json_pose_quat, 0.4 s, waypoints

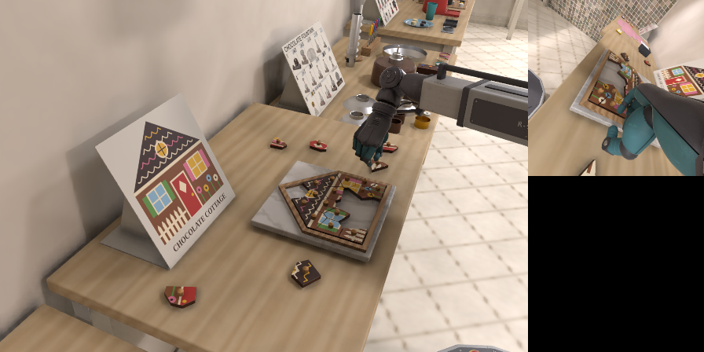R 582 58 60, -1 0 -100, -18 98 0, 10, tips 18 27 104, 18 69 105, 6 36 86, -8 32 78, -18 32 70. Base. Camera 29 1027 721, 59 -59 -55, -69 -72 4
{"arm": {"position": [0.582, 0.058, 0.060], "rotation": [0.006, 0.088, -0.996, -0.001], "gripper": 0.010, "thumb": [0.018, 0.027, 0.104], "index": [0.018, 0.069, 0.105], "middle": [0.006, 0.036, 0.086], "ring": [-0.008, 0.032, 0.078], "little": [-0.018, 0.032, 0.070]}, "base": [0.000, 0.000, 0.000]}

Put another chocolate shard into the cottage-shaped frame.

{"arm": {"position": [0.608, -0.008, 0.050], "rotation": [0.000, -0.194, -0.981, -0.003], "gripper": 0.009, "thumb": [0.017, 0.026, 0.104], "ring": [-0.008, 0.032, 0.077], "little": [-0.018, 0.033, 0.070]}}
